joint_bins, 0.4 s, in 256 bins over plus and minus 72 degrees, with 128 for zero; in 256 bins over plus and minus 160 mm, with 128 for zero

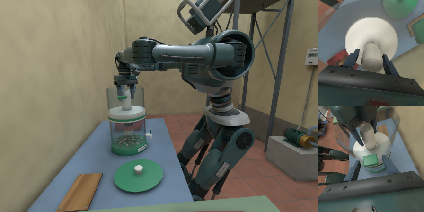R joints 84 67 -88 102 132 -60 -66, 453 -189 316, 3 77 -64, 100 -4 -1, 64. L joints 92 1 -90 76 92 -91 -159, 457 -69 293, 0 0 -100, 81 59 0, 66. Torso joints 367. Base. Camera 384 775 441, -12 -96 -23, -99 13 -2

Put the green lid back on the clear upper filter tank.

133 136 134 122 133 111 125 147 139 128 136 125 136 118 127 153 128 128 128 128
